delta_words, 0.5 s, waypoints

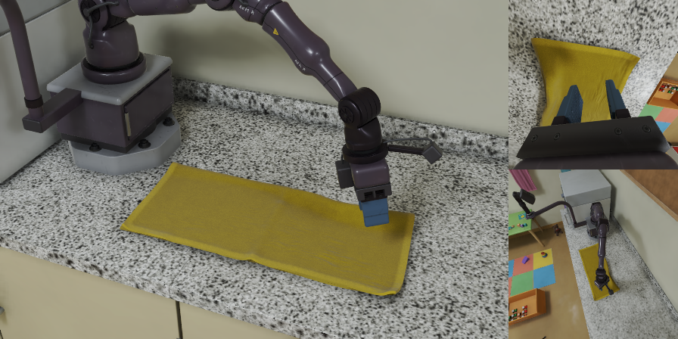R 186 648 848, 19 98 -9, 2 -10 -100, 40. Camera 750, -1 56 83, 100 1 0

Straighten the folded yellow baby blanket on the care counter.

R left 6 down 19 away 83 tipaway 7 cw 24 tipleft 10
